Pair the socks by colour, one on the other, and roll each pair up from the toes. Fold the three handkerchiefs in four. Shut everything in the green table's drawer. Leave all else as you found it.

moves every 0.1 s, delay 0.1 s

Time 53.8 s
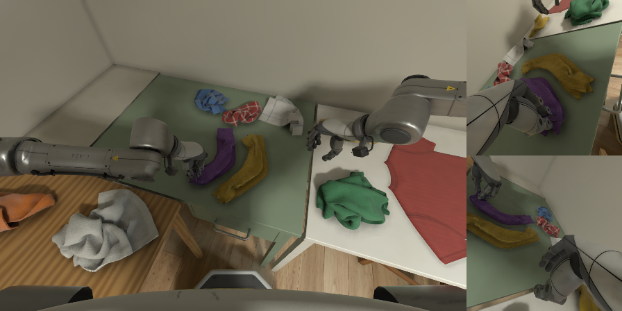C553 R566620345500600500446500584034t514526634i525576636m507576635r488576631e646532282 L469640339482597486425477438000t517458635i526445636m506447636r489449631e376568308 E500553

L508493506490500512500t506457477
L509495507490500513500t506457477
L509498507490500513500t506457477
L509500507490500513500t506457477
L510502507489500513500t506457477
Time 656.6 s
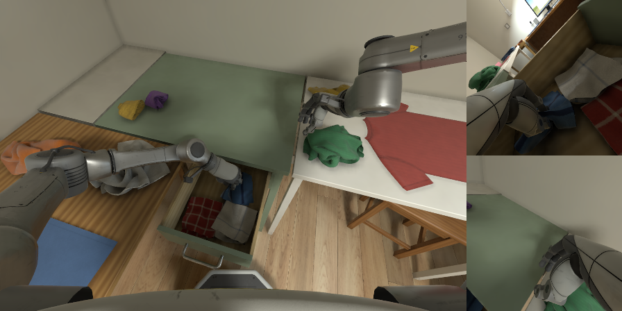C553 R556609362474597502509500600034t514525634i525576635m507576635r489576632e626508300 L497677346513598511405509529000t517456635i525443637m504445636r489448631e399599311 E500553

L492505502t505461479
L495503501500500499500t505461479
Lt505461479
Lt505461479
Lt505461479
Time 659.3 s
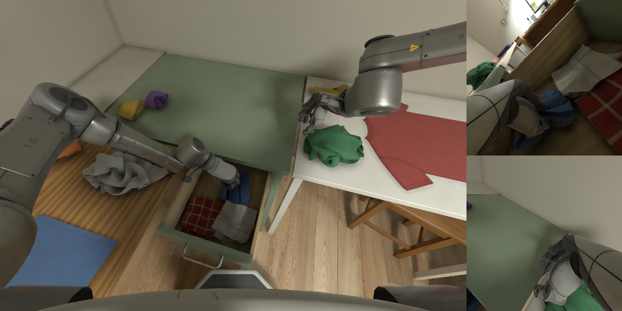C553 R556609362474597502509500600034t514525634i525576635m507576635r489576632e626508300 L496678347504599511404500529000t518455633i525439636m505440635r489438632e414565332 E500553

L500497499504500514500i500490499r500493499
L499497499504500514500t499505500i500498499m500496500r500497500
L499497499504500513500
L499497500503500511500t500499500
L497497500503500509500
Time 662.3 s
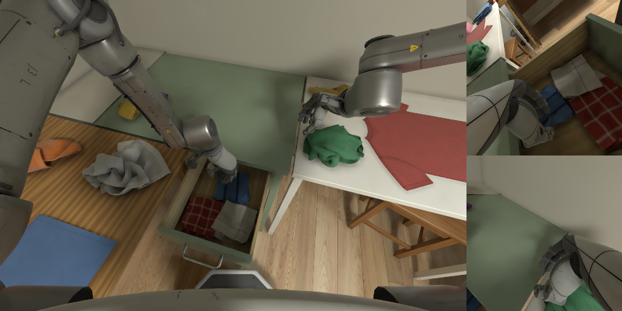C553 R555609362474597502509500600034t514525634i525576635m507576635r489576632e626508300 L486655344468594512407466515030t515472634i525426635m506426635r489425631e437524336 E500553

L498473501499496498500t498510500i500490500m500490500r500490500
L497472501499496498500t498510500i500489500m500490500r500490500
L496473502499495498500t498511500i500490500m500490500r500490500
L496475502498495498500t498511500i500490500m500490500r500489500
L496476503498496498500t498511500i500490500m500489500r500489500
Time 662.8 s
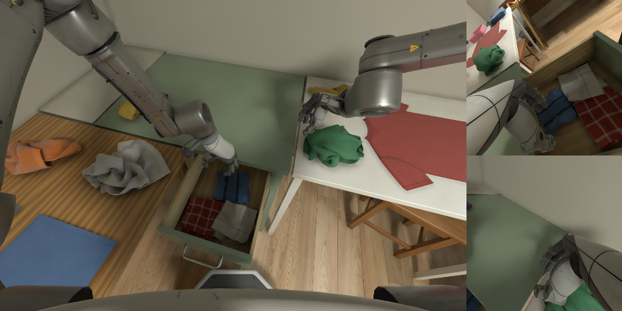C553 R555609362474597502509500600034t514525634i525576635m507576635r489576632e626508300 L485641346471595507405470507063t512489634i525410635m506410635r488409632e432512333 E500553

L495477503499496498500t498510499i500489500m500489500r500489500
L493479505499493497500t498510499i500489500m500489500r500490500
L492480507500489496500t498510500i500490500m500490500r500490500
L490480511500487496500t498511500i500491500m500490500r500490500
L487479515501487496500i499496501m500492500r500492500
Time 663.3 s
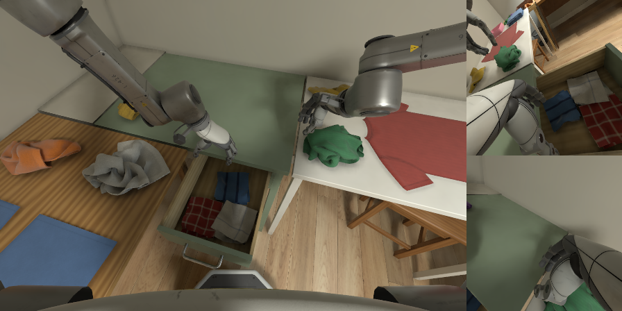C553 R555609362474597502508500600034t514525634i525576635m507576635r489576632e626508300 L482630349476597502403476493098t509506634i525392635m506392636r488391632e423505328 E500553

L484479519501486496500t499504499i500496499
L481479521501486496500
L479480524500487496500i500497499
L477481526501487496500
L476483527501486496500
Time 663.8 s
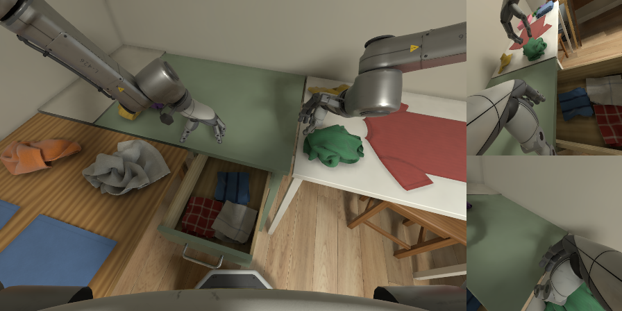C553 R556609362474597502509500600034t514525634i525576635m507576635r489576631e626508300 L473620362483599498406484469104t509510633i525390636m506387636r488387632e411500322 E500553

L475484526501486496500
L474486526501487496500
L473489525501487496500
L472492523501487496500
L473494520501487496500
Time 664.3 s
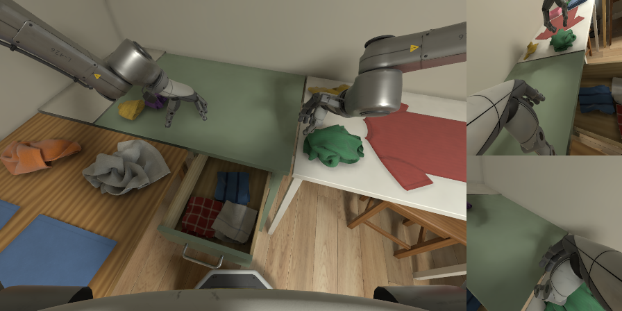C553 R556609362474597502509500600034t514525634i525576635m507576635r489576632e626508300 L460613375492600495416491446104t509510633i525389635m506387636r488387632e401500317 E500553

L474496518502487497500
L474498516503487498500
L473499515503487499500
L473500515503487499500
L473500515504487499500
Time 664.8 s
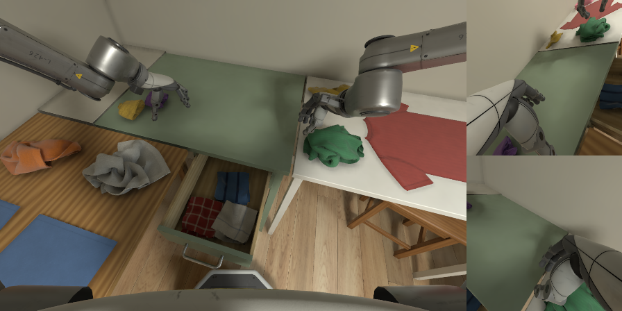C553 R556609362474597502509500600034t514525634i525576635m507576635r489576632e627508300 L446613385497600498431497427104t509510633i525389635m506387636r488387632e391504314 E500553

L473499515504487499500
L472500515503487499500
L472500515503487499500
L472500515504487499500
L472500515504487499500
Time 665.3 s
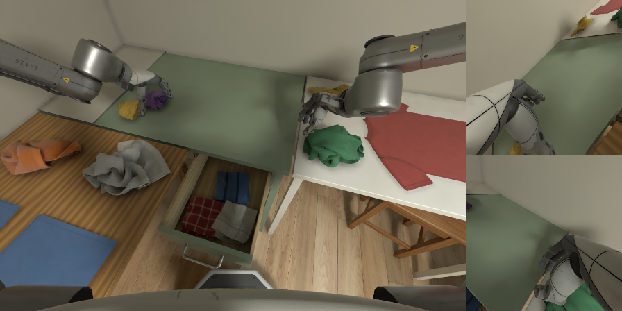C553 R556609362474597502509500600034t514525634i525576635m507576635r489576631e627508300 L431613394499600504451503413104t509510633i525389635m506387636r488387632e383510310 E500553

L471500515504487498500
L471500515504488498500
L470501516503488499500
L470501516503487499500
L470501515504487499500
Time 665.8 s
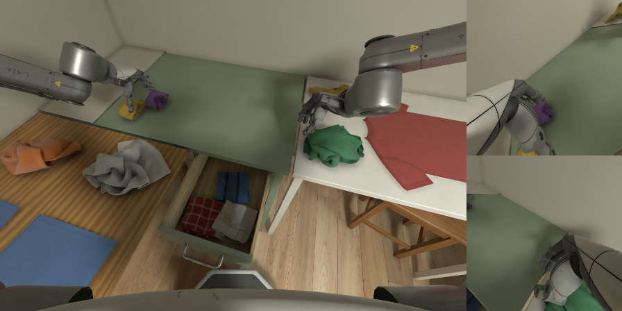C553 R556609362474597502509500600034t514525634i525576635m507576635r489576632e627508300 L415614403501600509473509404104t509510633i525389635m506387636r488387632e377516307 E500553

L469502515504487499500
L469503515504487499500e498513503
L469503515504487499500e499513504
L469503516503487499500e498516503
L469503515503488499500e498519504
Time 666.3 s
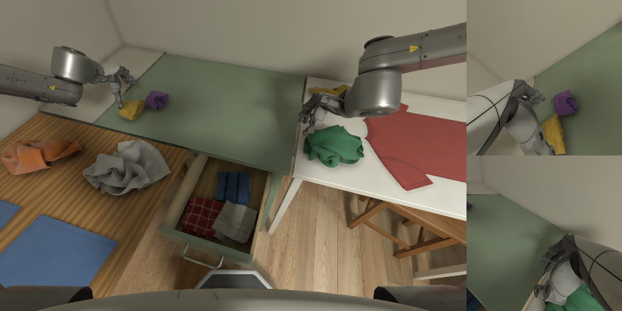C553 R556609362474597502509500600034t514525634i525576635m507576635r489576631e627508300 L398616412500599515497515401104t509510633i525389635m506387636r488387632e374524307 E500553

L478502510503491499500e500513504
L491500503502496500500e502506504
Le502503503
hold
hold
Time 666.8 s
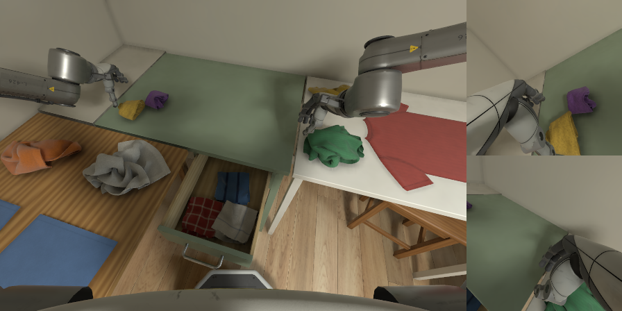C553 R556609362474597502509500600034t514525634i525576635m507576635r489576632e627508300 L393617415500598518505518402104t509510633i525389635m506387636r488387632e374526307 E500553

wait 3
L501499499
hold
L501499499
hold
hold
L499504500498504500500t501496501i500501500m500502500r500502500
L498509502497508500500i500499500m500501500r500504500
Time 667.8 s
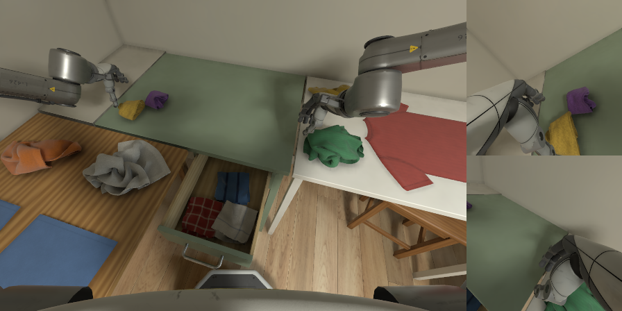C553 R556609362474597502509500600034t514525634i525576635m507576635r489576632e627508300 L393618415500599516502516401104t509509633i525391636m506388636r488387632e374527308 E500553

L497511504496510500500t500489502i500502500m500502500
L497513503496510501500t500499500i500496499m500501500r500500499
L498513503496510501500i500499499m500503500r500501500
L499515502496510500500t500493501i501500500r500501500
L499516501496510500500t500501500i500498500m500501500
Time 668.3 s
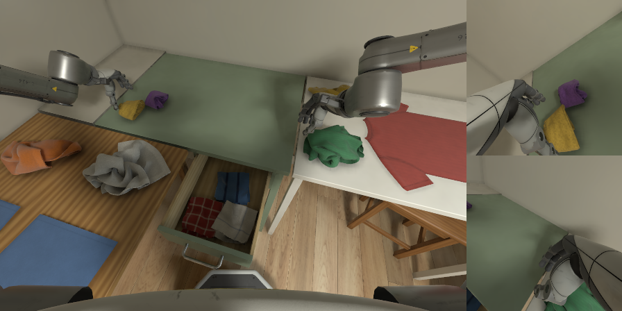C553 R556609362474597502509500600034t514525634i525576635m507576635r489576632e627508300 L391625417502600509484509402095t510503634i525392636m506391635r488391631e380530314 E500553

L499518501496509501500i500499500
L499520501497507501500t499505499i500500499m500501500
L500522500498505501500
L500522499498503500500
L501520500498503500500i500495498
